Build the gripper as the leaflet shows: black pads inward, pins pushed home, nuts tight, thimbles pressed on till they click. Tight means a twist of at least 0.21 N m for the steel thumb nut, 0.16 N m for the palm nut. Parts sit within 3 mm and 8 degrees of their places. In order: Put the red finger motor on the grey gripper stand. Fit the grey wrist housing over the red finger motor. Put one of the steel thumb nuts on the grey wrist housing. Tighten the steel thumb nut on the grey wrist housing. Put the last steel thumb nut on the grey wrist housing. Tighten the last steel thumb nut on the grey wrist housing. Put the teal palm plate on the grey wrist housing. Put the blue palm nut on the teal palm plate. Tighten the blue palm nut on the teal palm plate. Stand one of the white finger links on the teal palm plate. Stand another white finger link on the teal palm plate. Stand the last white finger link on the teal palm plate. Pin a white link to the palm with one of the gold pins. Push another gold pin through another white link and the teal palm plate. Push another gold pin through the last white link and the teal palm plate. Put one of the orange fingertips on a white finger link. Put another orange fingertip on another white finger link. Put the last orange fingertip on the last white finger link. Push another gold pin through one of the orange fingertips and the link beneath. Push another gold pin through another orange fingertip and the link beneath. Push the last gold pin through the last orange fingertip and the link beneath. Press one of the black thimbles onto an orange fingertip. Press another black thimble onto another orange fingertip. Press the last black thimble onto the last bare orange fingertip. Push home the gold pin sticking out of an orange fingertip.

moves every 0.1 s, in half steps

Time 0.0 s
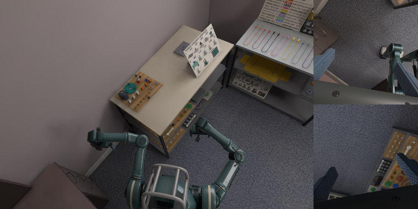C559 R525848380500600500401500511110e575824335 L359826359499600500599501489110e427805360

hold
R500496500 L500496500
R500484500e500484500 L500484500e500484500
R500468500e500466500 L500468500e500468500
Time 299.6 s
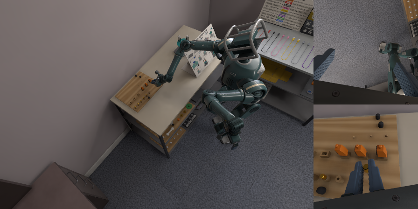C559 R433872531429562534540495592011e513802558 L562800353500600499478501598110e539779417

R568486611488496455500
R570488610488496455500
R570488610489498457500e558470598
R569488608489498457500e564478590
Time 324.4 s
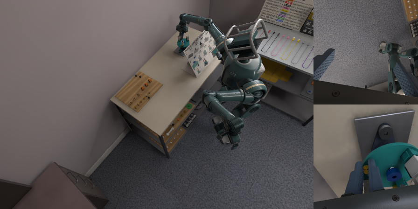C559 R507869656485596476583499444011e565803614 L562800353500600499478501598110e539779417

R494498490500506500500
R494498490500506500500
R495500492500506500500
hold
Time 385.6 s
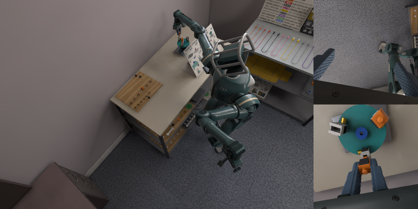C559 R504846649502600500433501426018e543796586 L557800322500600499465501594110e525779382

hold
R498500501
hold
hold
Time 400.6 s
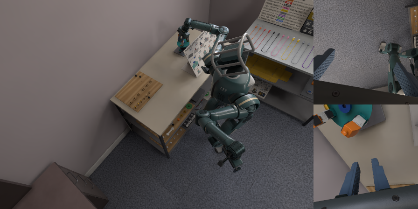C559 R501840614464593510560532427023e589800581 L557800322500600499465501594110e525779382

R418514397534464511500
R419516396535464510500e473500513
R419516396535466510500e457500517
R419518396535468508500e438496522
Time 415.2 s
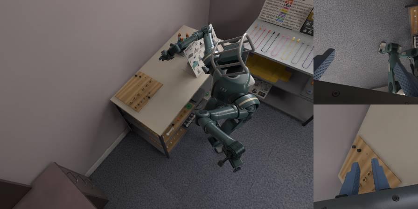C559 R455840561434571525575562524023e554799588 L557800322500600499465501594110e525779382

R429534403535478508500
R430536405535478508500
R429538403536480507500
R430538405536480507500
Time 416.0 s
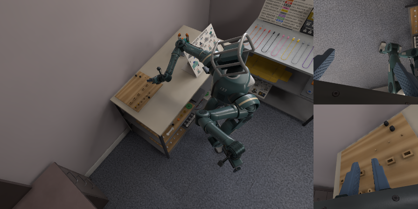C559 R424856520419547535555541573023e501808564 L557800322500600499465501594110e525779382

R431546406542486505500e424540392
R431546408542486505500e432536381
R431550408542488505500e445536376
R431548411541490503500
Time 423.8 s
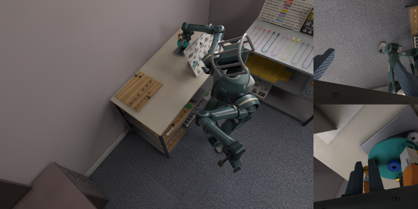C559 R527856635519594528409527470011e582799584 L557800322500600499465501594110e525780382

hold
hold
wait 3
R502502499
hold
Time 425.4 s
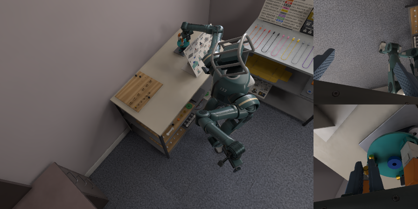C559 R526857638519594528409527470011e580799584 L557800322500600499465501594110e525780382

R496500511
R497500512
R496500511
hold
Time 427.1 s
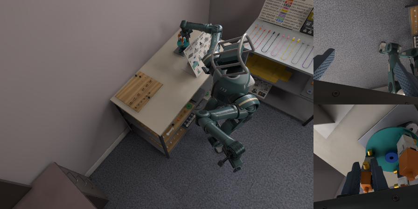C559 R525854639519594528409527470020e578798585 L557800322500600499465501594110e525780382

R476428467
R462420447
R450418430499498498503
R439430416499494498500e470446501
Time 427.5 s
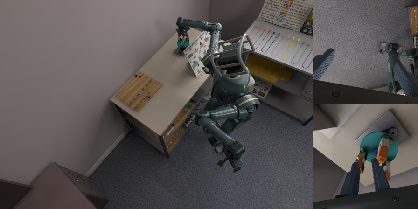C559 R515835626519594528409528469023e575793585 L557800322500600499465501594110e525780382

R431446406498488501500e467422495
R424466401496472502500e467440495
R421478400496456502500e463478501
R421488404496442502500
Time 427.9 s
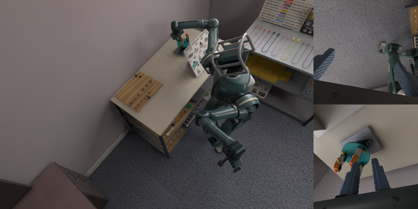C559 R499828605511595531419526447023e568782585 L557800322500600499465501594110e525779382

R424496407498436501500
R427502413501434502500
R428506414503432503500
R430510415507432501500
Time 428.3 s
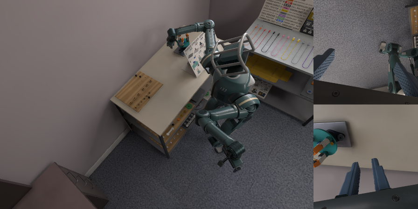C559 R483828587494594533454527416023e560784586 L557800322501600499465501594110e525779382

R430514415509434500500
R430516415512434501500
R429518416515434500500
R429520416520436500500
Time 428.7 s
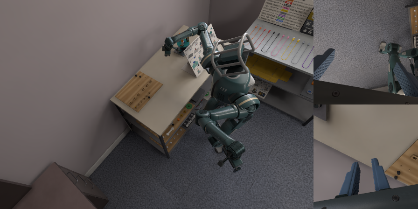C559 R468832569478591536499537407023e547788586 L557800322500600499465501594110e525779382

R429524416522438499500
R430526415523438498500
R430526415526438499500
R431528417528440498500
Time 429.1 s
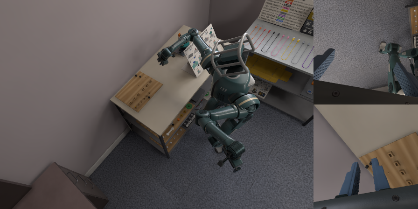C559 R453838551463584538540552424023e529797583 L557800322500600499465501594110e525779382

R431530417530442499500
R431532417534442498500
R434532418536444497500
R434532418539444498500e432544443
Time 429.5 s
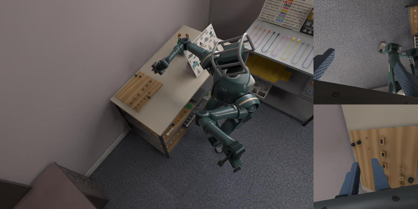C559 R438845533448576539566565462023e512810573 L557800322500600499465501594110e525779382

R432534419541446499500
R432534419543448498500
R435536420547450496500
R435540420549452497500
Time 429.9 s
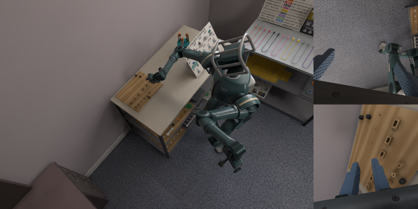C559 R424851517435564541573567511023e500818560 L558800321500600499465501594110e525779382

R435546420549454497500
R506500513493506499500
hold
R507498516491506500500
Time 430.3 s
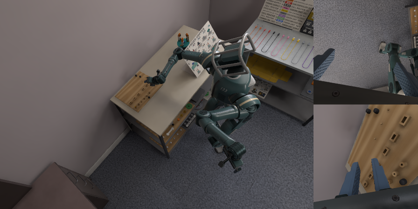C559 R422852514433562541573566518023e497819556 L558801321500600499465501594110e525779382

hold
hold
R495506504500500500500
hold
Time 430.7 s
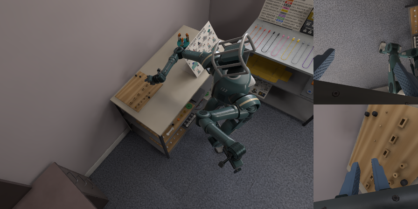C559 R423851517434562542572567514023e498819557 L558801321500600500465500594110e525779382

Re499490503
hold
hold
hold
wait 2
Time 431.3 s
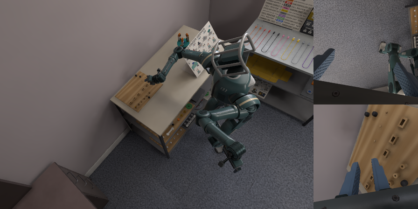C559 R423851517434562542573567514023e498817558 L557800321500600499465501594110e525779382

R497504503
R497496503e500492500 L497490503e500492500
R498482501e500478500 L497476503e500478500
R498464501e499464498 L497460503e500462500
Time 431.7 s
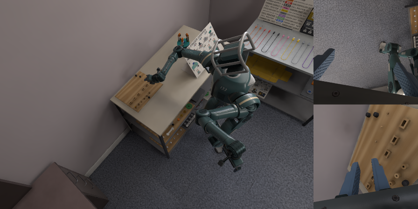C559 R423849517434563542573567514023e498815558 L557798322500600499465501594110e525777382

R500450500e500454500 L500450500e502452499
R502448499e500454500 L502450499e502452499
R500454500e500456500 L500456500e500456500
R498458501e499456498 L498458501e500458500
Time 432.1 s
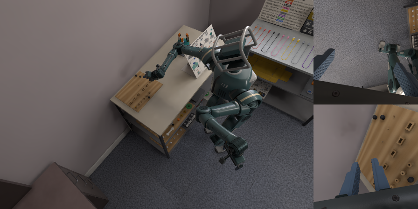C559 R422837517434563542573567514023e498806558 L557786322500600499465501594110e526767382

R500460500e499458498 L500460500e500460500
R500466500e500462500 L500466500e498464501
R500480500e502470499 L500480500e496474502
R500494500
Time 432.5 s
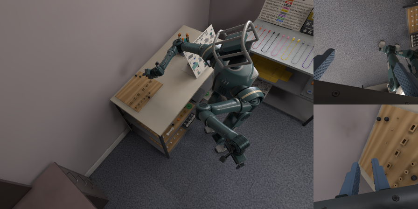C559 R423831517434563542573567514023e498798558 L557780322500600499465501594110e525759382

hold
hold
hold
hold
R491496489502494499500
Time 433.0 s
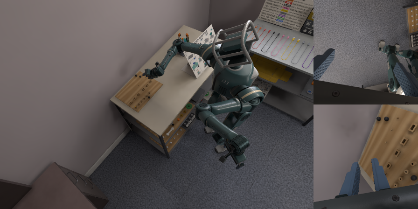C559 R423831517434563542573567514023e498797558 L557780322500600499465501594110e525759382

R479498474508486498500
R468514460516472497500
R460532446522458496500
R454548438530448497500
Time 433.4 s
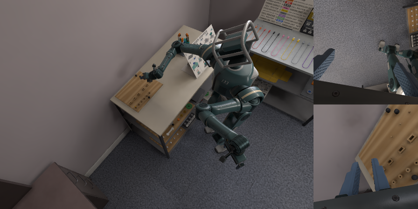C559 R417833511430561536571564530023e495799553 L557780322500600499465501594110e525759382

R449558433533444500500
R449566431537442503500
R449568431540444506500
R452570434542446509500
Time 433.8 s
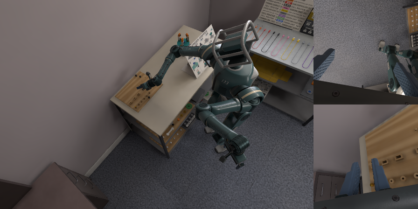C559 R406846497418554520550551570023e492803546 L557780322500600499465501594110e525759382

R452572434543448511500
R454574438544452515500
R456574439544454519500
R462572445545458521500
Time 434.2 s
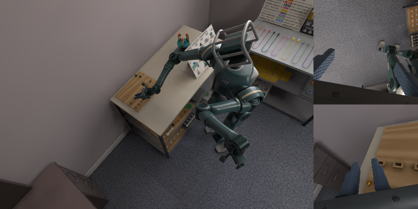C559 R395863482409540502512523597023e489810533 L557780322500600499465501594110e525759382

R467570451543462522500
R478560466532474516500
R488550479518486510500
R493528490
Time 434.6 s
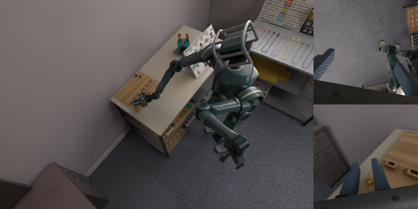C559 R389875474405530492491499600023e490818519 L557780322500600499465501594110e525759382

R498512496503498501500
hold
hold
R503516501
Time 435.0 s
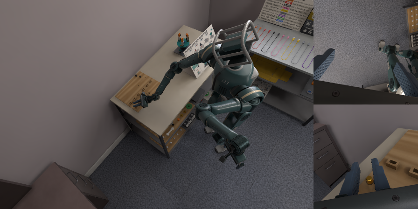C559 R389877474405530491490498599023e490819517 L557780322500600499465501594110e525759382

R505534502
R504538500
R502530499
hold
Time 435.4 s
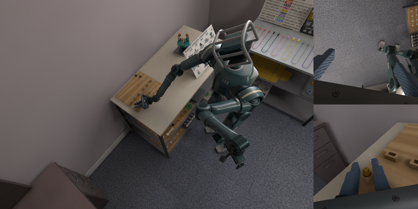C559 R390883474405530491490498599023e492822513 L557780322500600499465501594110e525759382

R502506499
hold
R500500500502500499484
hold
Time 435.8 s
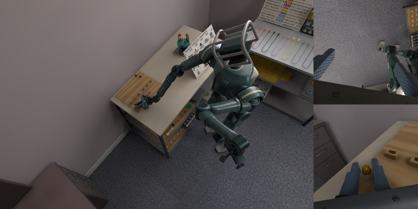C559 R390884474405530491490497599019e492823512 L557780322500600499465501594110e525759382

hold
hold
hold
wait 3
R501484502
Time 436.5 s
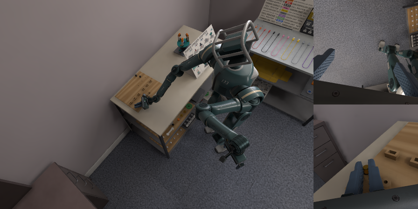C559 R390884474405530491490497599011e492823512 L557780322500600499465501594110e525759382

R502468504e486476533
R507460515
R519464531502502495500
R536466560502504486500
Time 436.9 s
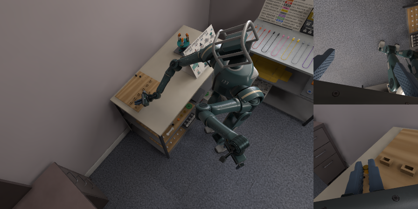C559 R393876479406533493491497600011e490817523 L557780322500600499465501594110e525759382

R554470585504508476500
R564474601505510467500
R570480604507512462500
R572482610508514461500
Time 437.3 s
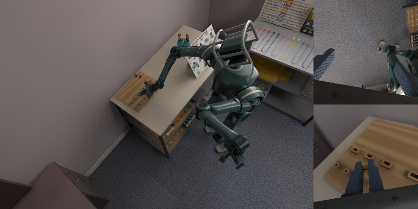C559 R407870500416555502499494600011e493805546 L557780322500600499465501594110e525759382

R573484612508514461500
R571486612509514463500
R573486612509516463500
R573486612510516465500
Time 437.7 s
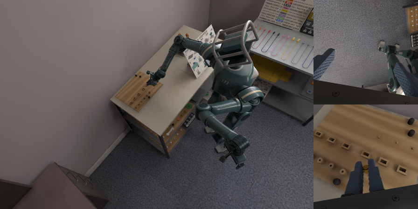C559 R423867524435574514507487599011e502793563 L557780322500600499465501594110e525759382

R574486613512516464500
R577486614512518464500
R576486613513518466500
R575486615514518467500
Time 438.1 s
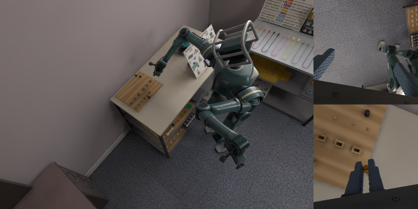C559 R440864547458586528515476596011e514786574 L557780322500600499465501594110e525759382

R575486615514518467500
R575484615515518467500
R575484615515518467500
R575486615516518468500
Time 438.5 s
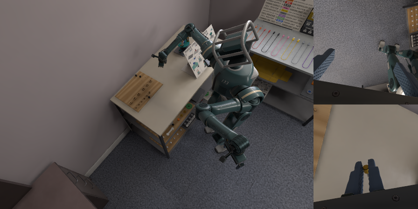C559 R454861569480590540519464591011e525782581 L557780322500600499465501594110e525759382

R576486613517518470500
R578486612519518469500
R577486614521518468500e529496511
R576486613521518468500e524498509
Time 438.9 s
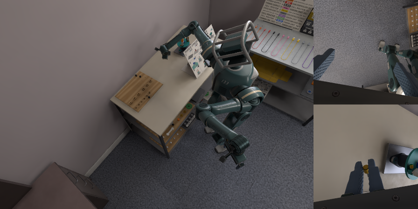C559 R473857596510584554520446581011e532780584 L557780322500600499465501594110e525759382

R578486612521518468500e519498509
R578488612523518469500e511496506
R575490611524516471500e503498503
R571494606521514473500e501498502
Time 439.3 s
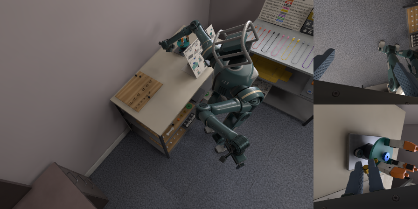C559 R489854619534570563516429569011e535779585 L557780322500600499465501594110e525759382

R564498596518512476500e498500501
R549506572513508485500e496502502
R531512548507504492500e496502502
R514510522504500498500e500502500
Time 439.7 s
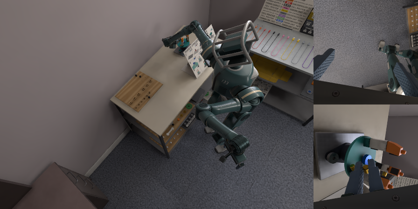C559 R499856633544561566512423563011e535780584 L557780322500600499465501594110e525759382

hold
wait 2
R500500500
R502500499499500498500
R504502498499502498500
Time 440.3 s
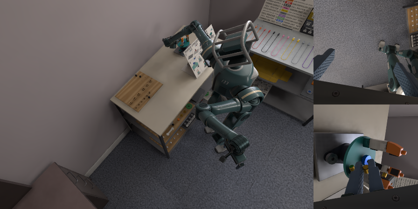C559 R499856633544560566512423562011e535780585 L557780322500600499465501594110e525759382

R504502500499502498500
hold
R504500500499500498500
hold
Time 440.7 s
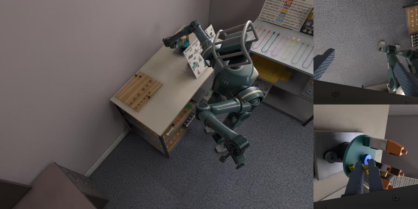C559 R500856633545560566511423563011e535780585 L557780322500600499465501594110e525759382

hold
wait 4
R498500501501498502500
hold
R500500500
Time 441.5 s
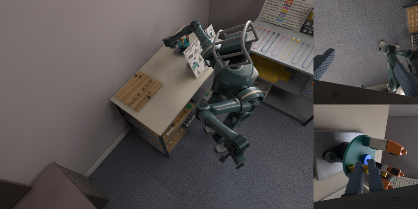C559 R500856633544560566511423563011e535780585 L557780322500600499465501594110e525759382

hold
hold
R502500499
R508500498
R512500497
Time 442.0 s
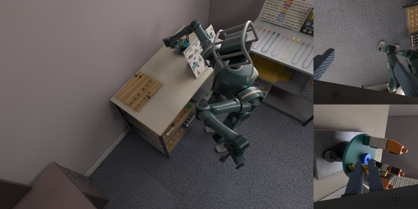C559 R501856633544560566511423563011e536780585 L557780322500600499465501594110e525759382

R512500497
R510500498
R511500499
R513500499
